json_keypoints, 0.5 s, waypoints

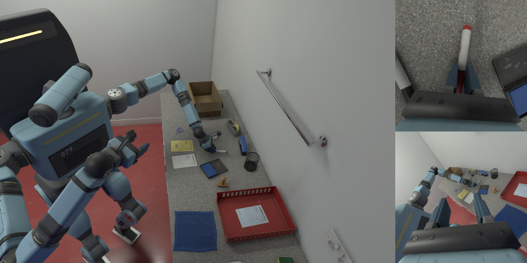R 516 31 579, -11 96 -26, 96 4 -27, 50. L 473 655 21, 48 31 -82, 54 -84 0, 17. Camera 1023 -359 1179, -42 62 -66, 81 59 4
{"right": {"points": [529.0, -83.8, 611.1, 482.0, 29.9, 588.8, 549.6, 32.5, 570.1]}, "left": {"points": [415.6, 617.0, 119.7, 482.9, 639.0, 21.1, 462.9, 670.1, 21.2]}}

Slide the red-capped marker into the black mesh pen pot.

{"right": {"points": [533.9, -68.4, 589.6, 490.3, 46.7, 567.8, 556.3, 45.9, 544.1]}, "left": {"points": [415.8, 608.0, 192.5, 482.2, 633.2, 95.3, 472.3, 650.5, 95.1]}}
